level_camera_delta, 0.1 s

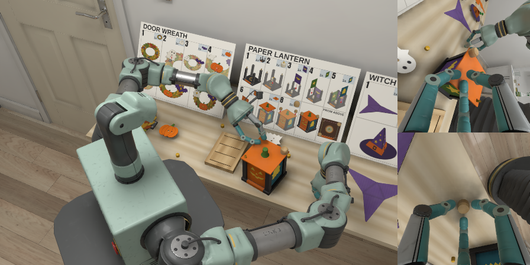R 305 1289 826, -1 100 -1, -100 -1 -3, 36, tips 0 -26 146, 22 13 147, -23 13 147. L 115 1171 1013, 60 52 -61, 37 -85 -37, 13, tips 0 15 147, 13 -7 146, -13 -7 146. Base. Camera 1312, -6 74 67, 100 8 0

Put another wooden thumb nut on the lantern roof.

R500507501500500500492t500504500i495497500m504498500 L499505500500500501511t500500500i505493503m496491503 B500500500
